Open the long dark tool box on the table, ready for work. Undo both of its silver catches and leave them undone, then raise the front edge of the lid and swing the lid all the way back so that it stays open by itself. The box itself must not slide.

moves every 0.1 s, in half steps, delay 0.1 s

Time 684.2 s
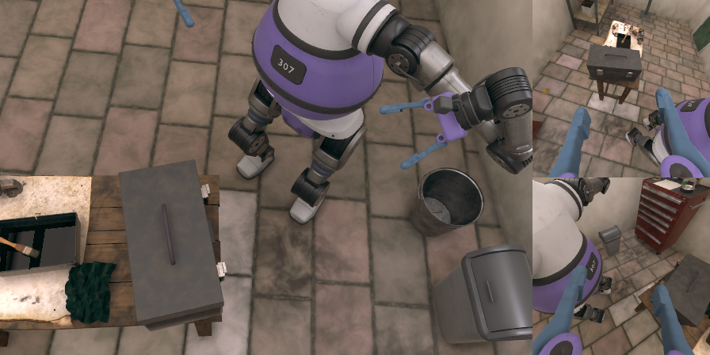C563 R484701453568560458436520426100e426728524 L579694367426568495462465586100e664723382

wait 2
Le491510491
Le483512486
Le483514486
Le480516484
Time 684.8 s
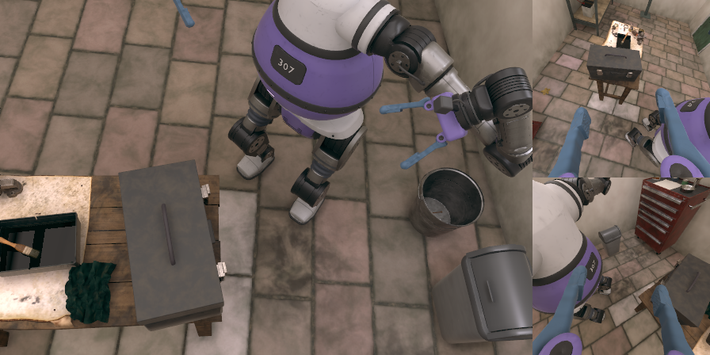C563 R484701453568560458436520426100e426728524 L579694367426567495462465586100e662724380

Le476518481
Le477514483
Le474514482
Le468516479
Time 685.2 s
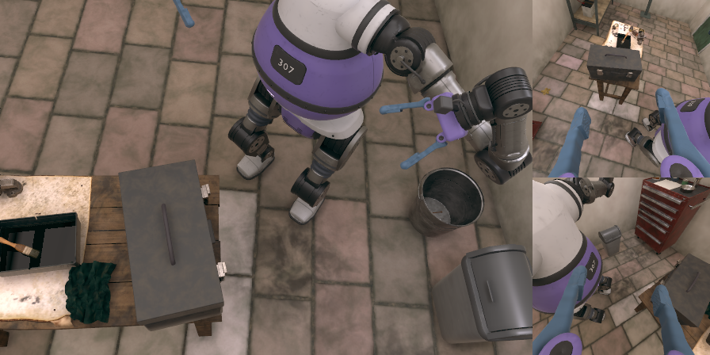C563 R484701453568560458436520426100e426728524 L579694367426567495462465586100e655728376

L489506497500500500462
L467522491496502497500
L448538488495504496500
L432550485494504497500
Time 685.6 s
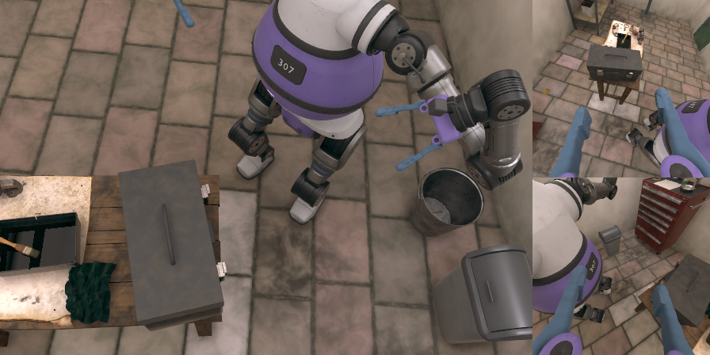C563 R484701453568560458436520426100e426728524 L575696366427568495463466586090e653730374

L424560487494504497500
L421564493493504495500
L422564500493504495500
L425566505492504498500
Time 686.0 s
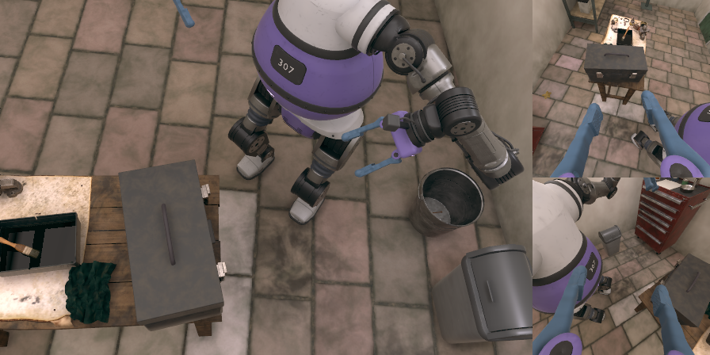C563 R484701452568560458436520426100e426728524 L559709364430571494464472589062e653728374

L427568508492504498500
L426570511494504497500
L428570515494504497500
L430572518492504498500
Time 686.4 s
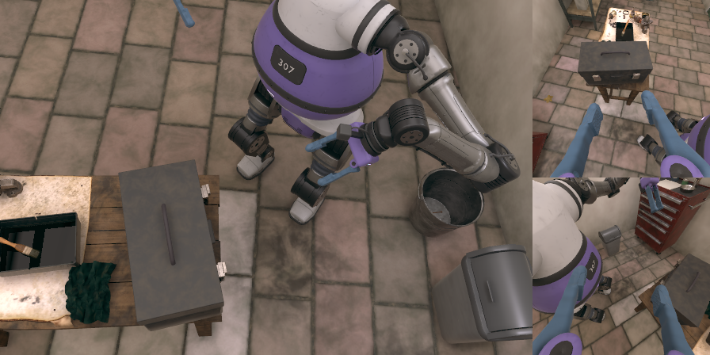C563 R484701453568560458436520426100e426728524 L541726366432573492466479592062e644731369

L432572522491504496500
L434574525493504495500
L435574527493504495500
L437576526494504497500
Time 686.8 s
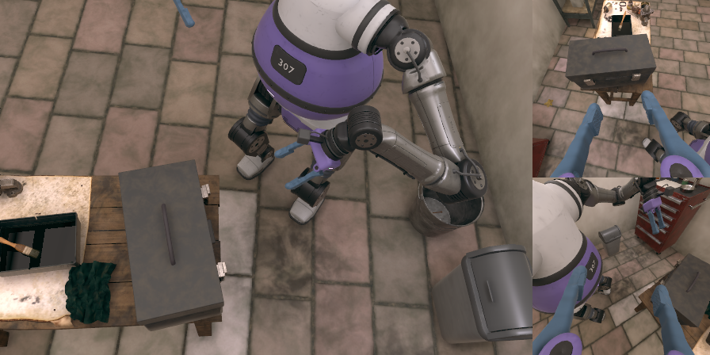C563 R484701453568560458436520426100e426728524 L528740370434575491469484594062e633739366

L438576528494504497500
L440576528493504495500
L440576528493504495500
L440576528493504495500
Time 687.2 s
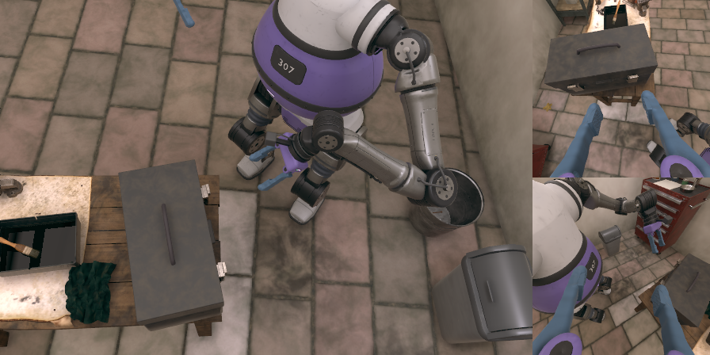C563 R484701453568560458436520426100e426728524 L515757376437577489471490595062e620750367

L440578528493504495500
L441580526494504497500
L447574520494504497500
L456562511494504497500
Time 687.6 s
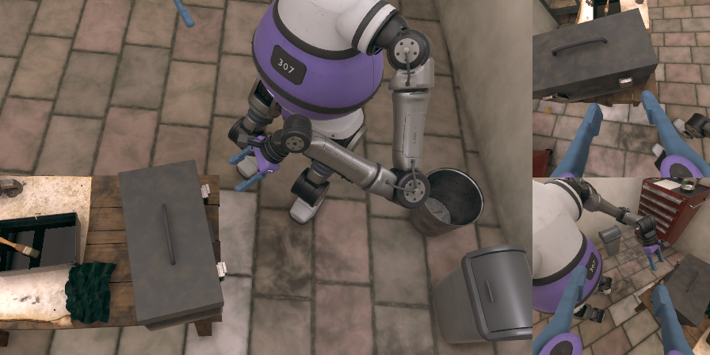C563 R484701453568560458436520426100e426728524 L502774382439578487474496597062e608759372

L468544504
L484524500
L496508500500500500500
hold
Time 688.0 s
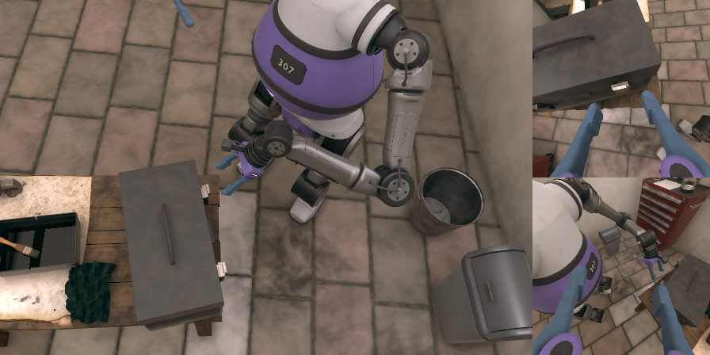C563 R484701453568560458436520426100e426728524 L494784384440579486476499597062e602763375

L500500500
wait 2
L484522495
L467544491
L461550492
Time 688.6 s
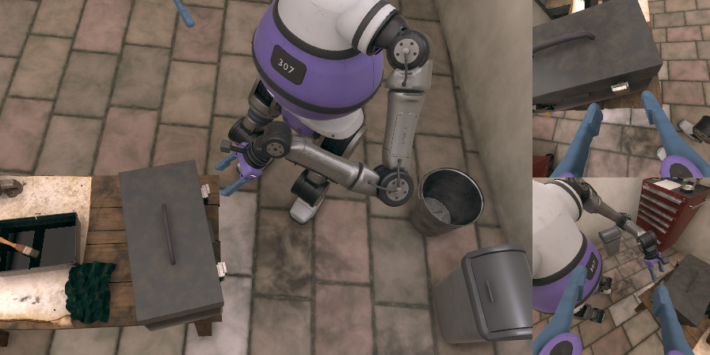C563 R484701453568560458436520426100e426728524 L493786383441579486476500597062e601763375

L466544492
L474536494
L481526494
L487516498
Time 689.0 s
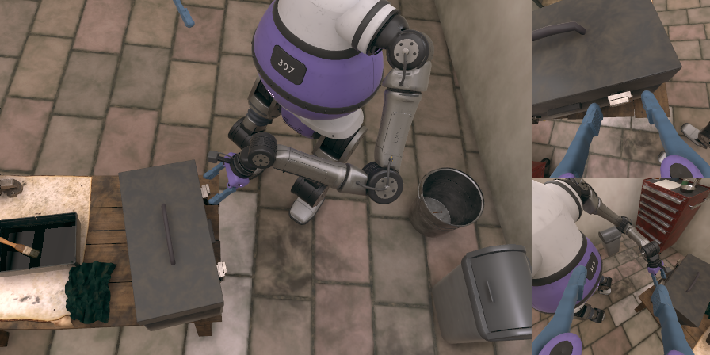C563 R484701453568560458436520426100e426728524 L486796381441579486476500597062e596766378

L495508498
hold
hold
L500500500500500500471
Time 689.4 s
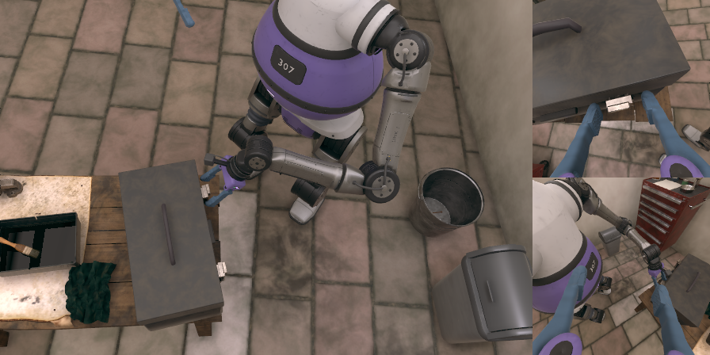C563 R484701453568560458436520426100e426728524 L484798381440579486476500597062e595767379

hold
hold
hold
hold
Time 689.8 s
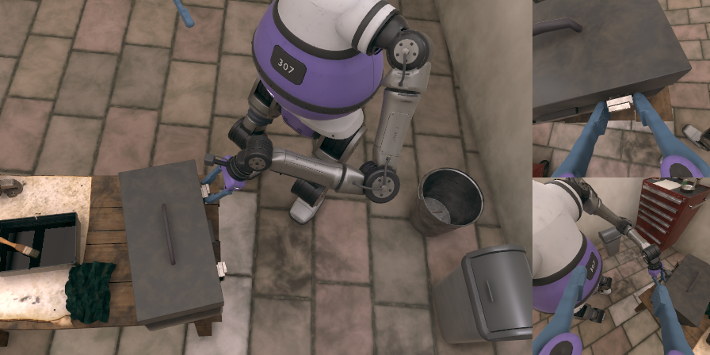C563 R484701453568560458436520426100e426728524 L484798381441579486476500597037e595767379

L503500501
L506502503
L514508504
L522512506
L525520509
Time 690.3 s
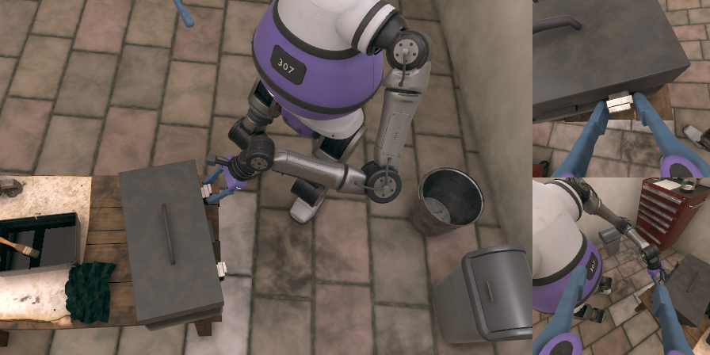C563 R484701453568560458436520426100e426728524 L486799382440579485476500597037e598767379

L524526507
L522532506
L516536505499500498500
L509532504
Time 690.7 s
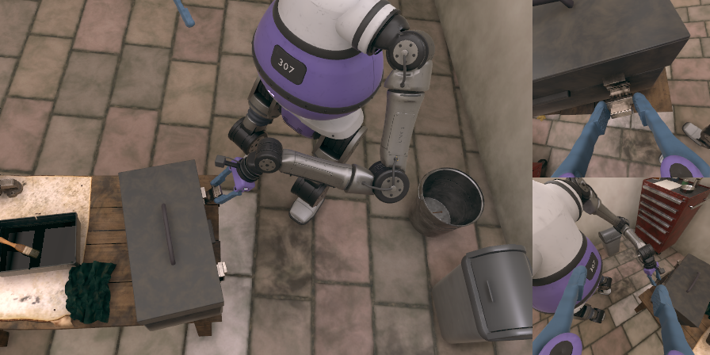C563 R484701453568560458436520426100e426728524 L491804383440579485476500597038e603769380

L504524503
L500514500
L498508501502500499524
hold
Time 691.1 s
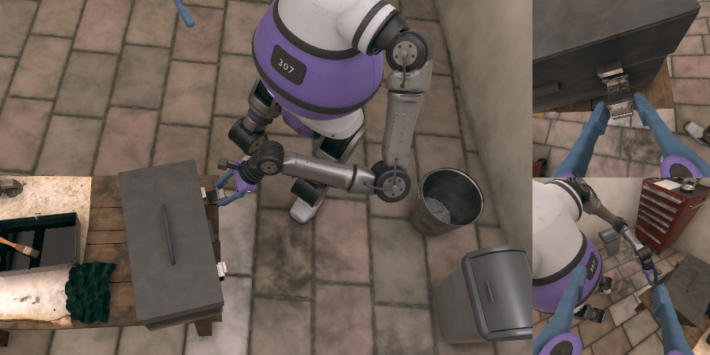C563 R484701453568560458436520426100e426728524 L492807383440579485476500597038e604770381

L497502499500500500500
hold
L500500500
hold
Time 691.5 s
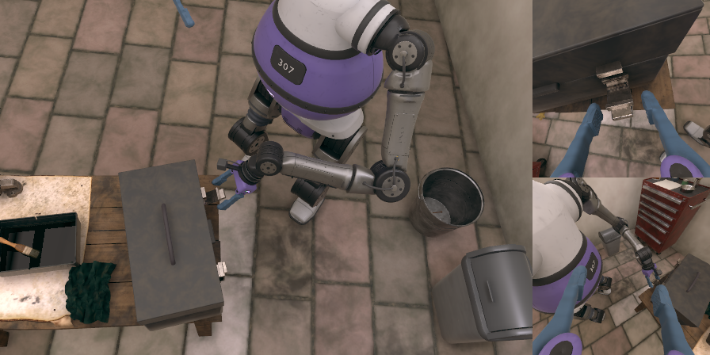C563 R484701453568560458436520426100e426728524 L492808383441579485476500597062e604770381

L501496502
L508470502
L516446496
L522448470
L525460443
